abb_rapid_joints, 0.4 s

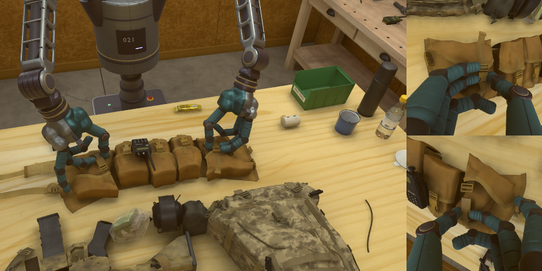R joints 6 68 -17 45 15 63 51, 923 -278 73, 7 28 -96, 36 -90 -24, 20, tips 0 -50 236, 37 120 232, 0 -2 222, -37 -34 165. L joints 16 63 8 63 3 36 59, 963 205 63, 33 -39 -86, -26 -91 32, 20, tips 0 49 236, 37 4 221, 0 1 222, -37 34 165. Torso joints 222. Camera 1791 -218 1036, -65 27 -71, 31 95 7
T_ROB_R: MoveAbsJ [6.0,68.5,-17.0,45.3,14.6,62.7,51.0], vmax, fine, tool0;
T_ROB_R: g_MoveTo 19.9;
T_ROB_R: Set_thumb [0.0,-50.1,236.2];
T_ROB_R: Set_index [36.8,119.7,232.1];
T_ROB_R: Set_middle [0.0,-1.9,221.8];
T_ROB_R: Set_ring [-36.8,-34.5,164.6];
T_ROB_L: MoveAbsJ [15.5,63.3,7.5,62.5,3.3,36.1,58.8], vmax, fine, tool0;
T_ROB_L: g_MoveTo 19.8;
T_ROB_L: Set_thumb [0.0,49.3,236.4];
T_ROB_L: Set_index [36.8,4.1,221.0];
T_ROB_L: Set_middle [0.0,1.2,222.3];
T_ROB_L: Set_ring [-36.8,34.4,164.7];
Set_torso [222.3];

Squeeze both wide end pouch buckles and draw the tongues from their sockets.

T_ROB_R: MoveAbsJ [5.6,68.3,-17.6,46.0,14.2,61.6,51.4], vmax, fine, tool0;
T_ROB_R: g_MoveTo 42.7;
T_ROB_R: Set_thumb [0.0,-86.7,234.1];
T_ROB_R: Set_index [36.9,120.0,232.5];
T_ROB_R: Set_middle [0.0,-14.7,215.8];
T_ROB_R: Set_ring [-36.9,-34.6,163.9];
T_ROB_L: MoveAbsJ [15.5,63.4,7.3,62.7,3.2,35.6,58.8], vmax, fine, tool0;
T_ROB_L: g_MoveTo 4.5;
T_ROB_L: Set_thumb [0.0,27.4,232.0];
T_ROB_L: Set_index [36.9,16.0,213.6];
T_ROB_L: Set_middle [0.0,10.4,218.4];
T_ROB_L: Set_ring [-36.9,34.6,164.7];
